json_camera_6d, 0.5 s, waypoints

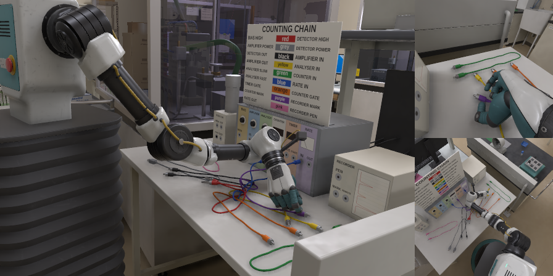R 259 198 976, 49 87 11, -25 26 -93, 16, tips 17 25 106, 17 69 108, 6 43 74, -10 40 66, -21 39 59. Base. Camera 1266, 3 -96 -27
{"arm": {"position": [0.259, 0.198, 0.976], "rotation": [0.838, -0.429, -0.338, -0.246, 0.257, -0.935], "gripper": 0.016, "thumb": [0.017, 0.025, 0.106], "index": [0.017, 0.069, 0.108], "middle": [0.006, 0.043, 0.074], "ring": [-0.010, 0.040, 0.066], "little": [-0.021, 0.039, 0.059]}, "base": [0.000, 0.000, 0.000]}

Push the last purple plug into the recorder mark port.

{"arm": {"position": [0.259, 0.223, 0.979], "rotation": [0.826, -0.417, -0.379, -0.296, 0.251, -0.922], "gripper": 0.009, "thumb": [0.017, 0.030, 0.106], "index": [0.017, 0.064, 0.108], "middle": [0.006, 0.044, 0.073], "ring": [-0.010, 0.040, 0.066], "little": [-0.021, 0.039, 0.060]}, "base": [0.000, 0.000, 0.000]}
